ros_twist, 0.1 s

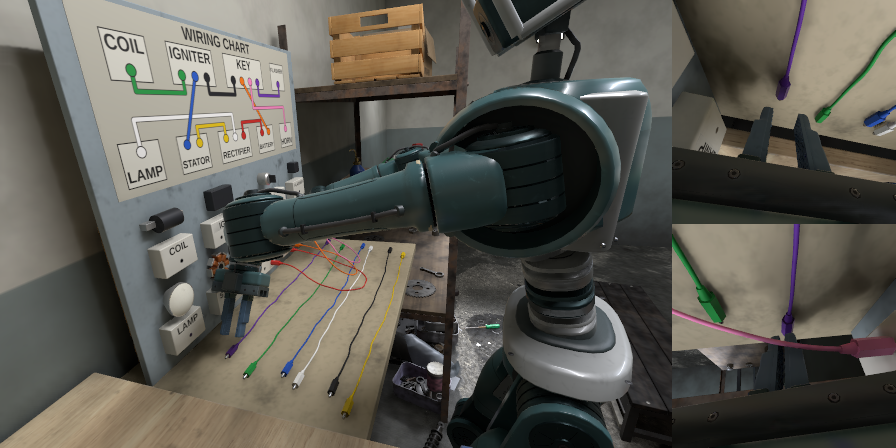R 650 -351 38, 22 -52 -82, 91 41 -1, 4. L 531 234 54, -12 56 -82, -98 -21 0, 25. Base. Camera 33 624 471, 49 -81 -32, -87 -49 -6

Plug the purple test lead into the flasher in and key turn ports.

right_twist: {linear: {x: 0.000, y: 0.000, z: 0.000}, angular: {x: 0.00, y: 0.00, z: 0.00}}
right_gripper: {position: 0.027}
left_twist: {linear: {x: 0.000, y: 0.000, z: 0.000}, angular: {x: 0.00, y: 0.00, z: 0.00}}
left_gripper: {position: 0.025}
cmd_vel: {linear: {x: 0.000, y: 0.000}, angular: {z: 0.00}}
